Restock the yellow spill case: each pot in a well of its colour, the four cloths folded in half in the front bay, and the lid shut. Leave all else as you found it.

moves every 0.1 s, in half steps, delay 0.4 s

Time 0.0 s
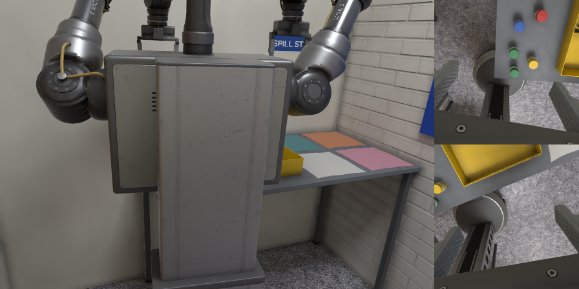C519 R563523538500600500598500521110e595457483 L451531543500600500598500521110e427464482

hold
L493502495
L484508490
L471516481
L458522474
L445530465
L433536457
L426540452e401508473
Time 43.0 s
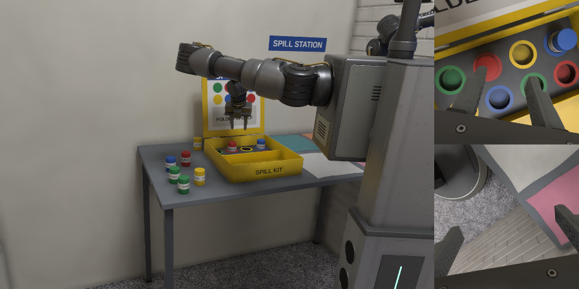C519 R654563563500600500511500599110e711473547 L528602600510592539598498480047e481523533

L400496477505520498500
L400496487508524496500
L401500498510530495500
L405502510510532495500
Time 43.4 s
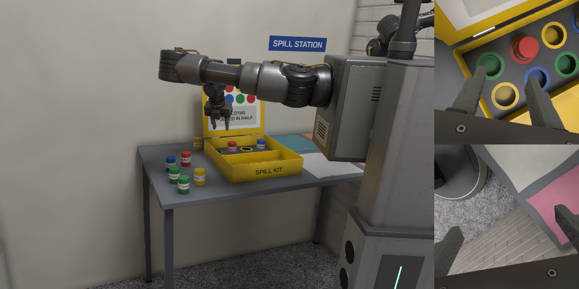C519 R654563563500600500511500599110e711473547 L508601591517590541595496469047e470527512

L412506521512534496500
L431516537512534496500
L453526547513534494500
L481538559510534495500
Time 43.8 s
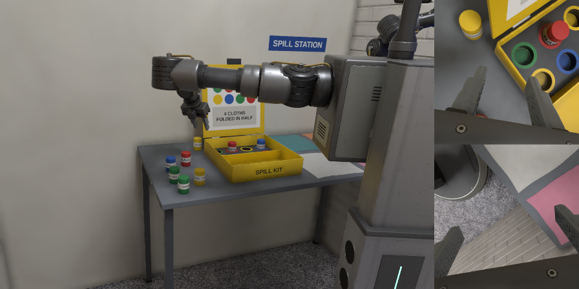C519 R654563562500600500511500599110e711473547 L487600589528587542587495452047e466531499

L497546567510532495500
L510544565510528495500
L512540555510522497500e547530587
L511528540507518498500e540524566
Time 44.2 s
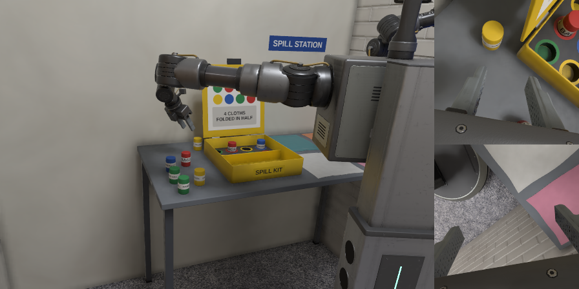C519 R654563563500600500511500599110e711473547 L474604597542581540572496431047e469531509

L508520526504512499500
L503510514503506499500
hold
hold
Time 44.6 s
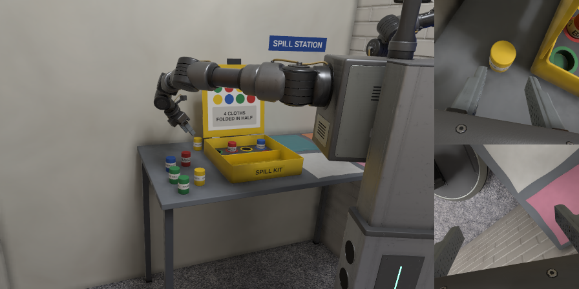C519 R654563563500600500511500599110e711473547 L476613610552577536557499418047e479536531

hold
L507508505500500500507
L514518509
L519526513
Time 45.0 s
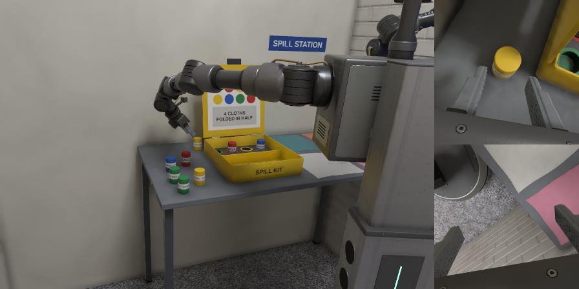C519 R654563563500600500511500599110e711473547 L477615612555576535554500416047e484539538

L520530516
L522532516
L522530514499498502500
L519526513
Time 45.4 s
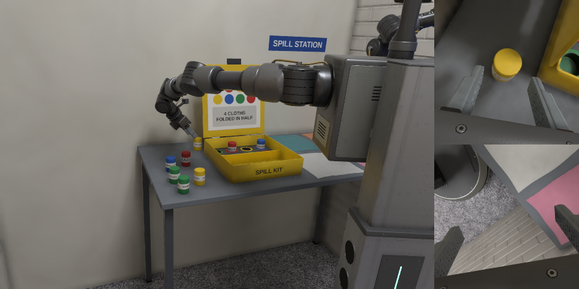C519 R654563563500600500511500599110e711473547 L479617614555576535554500416054e485541538

L516522510
L509514505
hold
L500498500
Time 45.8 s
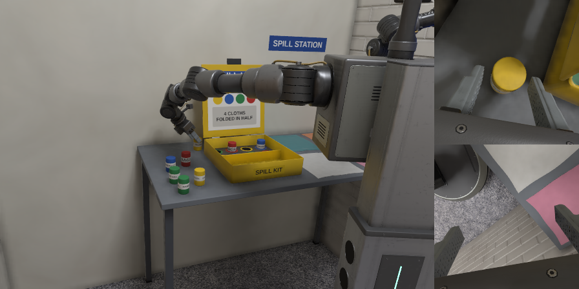C519 R654563563500600500511500599110e711473547 L483624617554577534554500416054e487545541

hold
hold
hold
L500500500500500500497
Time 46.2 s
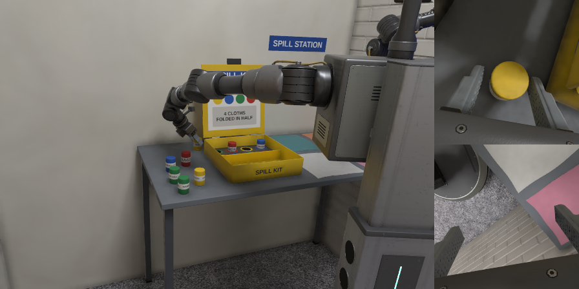C519 R654563563500600500511500599110e711473547 L485626618554577535554500416054e488547542

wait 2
L502500501500500500497
L502500501500500500497
L500500500500500500497
L500498500500500500497
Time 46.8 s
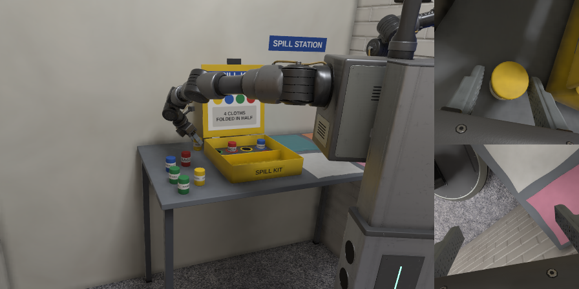C519 R654563563500600500511500599110e711473547 L485626618554577535554500416051e488547542

L500498500500500500497
L500500500502500501497
L501500498500500500497
L501500498500500500497
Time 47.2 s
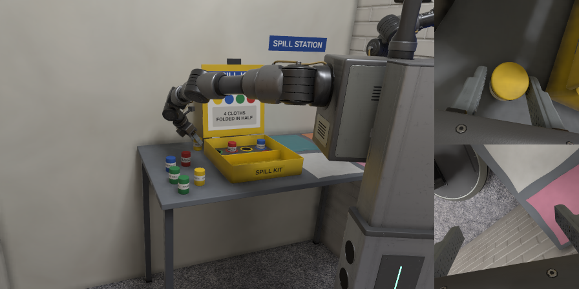C519 R654563563500600500511500599110e711473547 L485626618554577535554500416045e489547542

L500500500500500500497
L500500500500500500497
hold
L500500500500500500497
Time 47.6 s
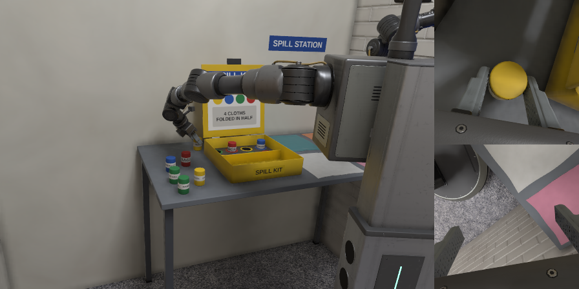C519 R654563563500600500511500599110e711473547 L485626618554577535554500416040e488547542

hold
L500500500500500500497
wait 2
L491490495
L481480489
L470468483
L461460478
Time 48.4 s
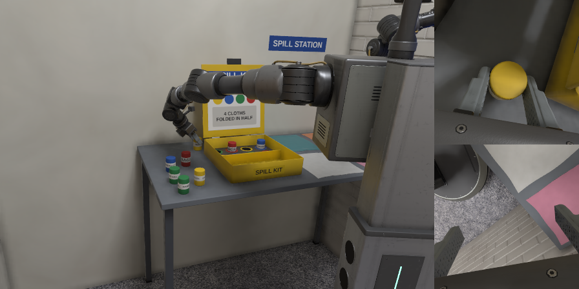C519 R654563563500600500511500599110e711473547 L485626618554577535554500416039e488547542

L457454472
L458454468
L465456462500496500500
L472458454500490500500
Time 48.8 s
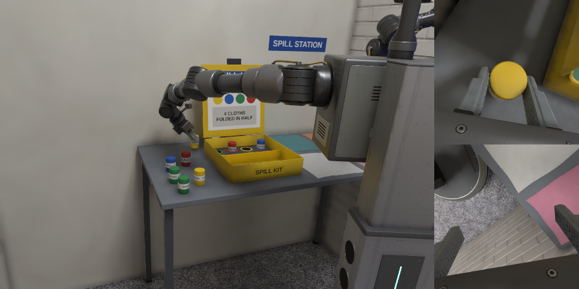C519 R654563563500600500511500599110e711473547 L480622615554577535554500416039e487545541

L483460441500478500500
L494460430500470500500
L509464427500466500500
L528470436500464500500
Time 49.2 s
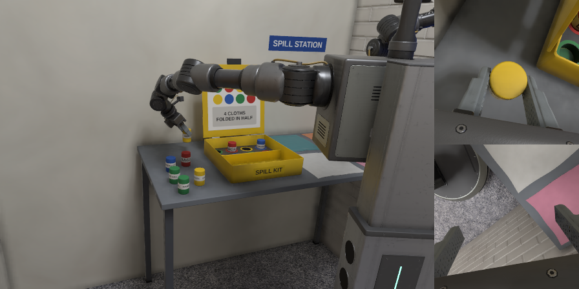C519 R654564563500600500511500599110e711473547 L472612608553577536556500417039e482538535

L549478452500464500500
L565486468501464498500
L578492484501464498500
L588498491501466498500
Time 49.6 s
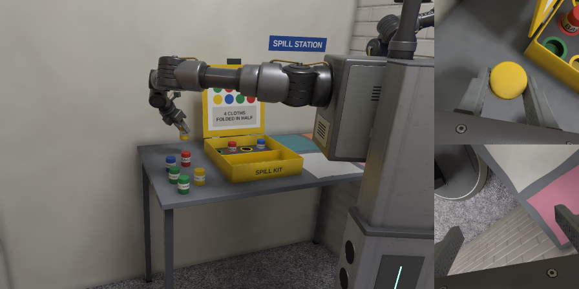C519 R654563562501600500511500599110e711473547 L471605594543577547573500432039e469533509

L591498501500466500500
L593500508500466500500
L594498523501472498500
L597500533501478498500
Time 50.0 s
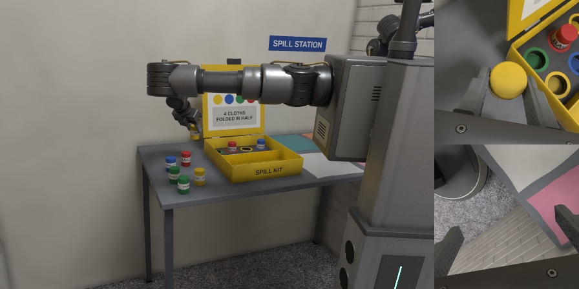C519 R654563563500600500511500599110e711473547 L485602588529577557589500454039e465535488

L594500545500482500500e518484602
L592500550500482500500e528474616
L589498554500482500500e538472624
L590500550500482500500e548482626
